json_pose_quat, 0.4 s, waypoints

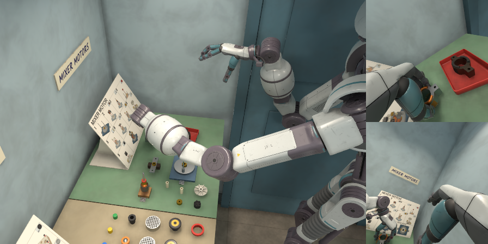R 629 -8 423, 54 21 -81, 82 9 57, 119, tips 21 -14 152, 30 130 154, 6 130 154. L 847 172 47, 0 -1 -100, -42 91 -1, 47, tips 21 -22 153, 34 -88 155, 9 -90 155. Base. Camera 86 1158 1156, 40 -66 -63, -85 -52 1
{"right": {"position": [0.629, -0.008, 0.423], "rotation": [0.144, 0.620, 0.722, 0.270], "gripper": 0.119, "thumb": [0.021, -0.014, 0.152], "index": [0.030, 0.130, 0.154], "middle": [0.006, 0.130, 0.154]}, "left": {"position": [0.847, 0.172, 0.047], "rotation": [0.000, -0.215, 0.977, -0.003], "gripper": 0.047, "thumb": [0.021, -0.022, 0.153], "index": [0.034, -0.088, 0.155], "middle": [0.009, -0.090, 0.155]}, "base": [0.000, 0.000, 0.000]}

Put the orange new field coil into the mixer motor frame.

{"right": {"position": [0.628, -0.008, 0.423], "middle": [0.006, 0.130, 0.155]}, "left": {"position": [0.778, 0.195, 0.119], "rotation": [0.000, -0.440, 0.898, -0.004], "gripper": 0.032, "thumb": [0.023, -0.053, 0.146], "index": [0.032, -0.073, 0.151], "middle": [0.009, -0.075, 0.150]}}
